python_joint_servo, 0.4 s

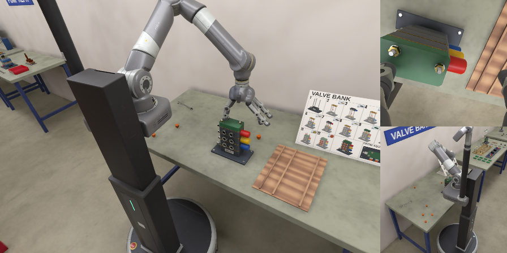R joints -2 48 -64 122 44 59 -33, 342 -347 233, 0 0 -100, 14 -99 0, 147, tips 0 -81 180, 30 124 157, 0 90 179, -30 122 159. Torso joints 938. Base. Camera -505 -676 860, 65 49 -59, 53 -84 -12
arm.servo_j([-0.027, 0.836, -1.114, 2.133, 0.761, 1.030, -0.576])
arm.gripper.move(0.147)
arm.move_thumb(0.000, -0.081, 0.180)
arm.move_index(0.030, 0.124, 0.157)
arm.move_middle(0.000, 0.090, 0.179)
arm.move_ring(-0.030, 0.122, 0.159)
torso.move(0.938)
base.move(0.000, 0.000, 0.000)

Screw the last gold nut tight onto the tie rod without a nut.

arm.servo_j([-0.045, 0.827, -1.125, 2.138, 0.747, 1.038, -0.564])
arm.gripper.move(0.142)
arm.move_thumb(0.000, -0.082, 0.176)
arm.move_index(0.030, 0.125, 0.157)
arm.move_middle(0.000, 0.079, 0.178)
arm.move_ring(-0.030, 0.125, 0.157)
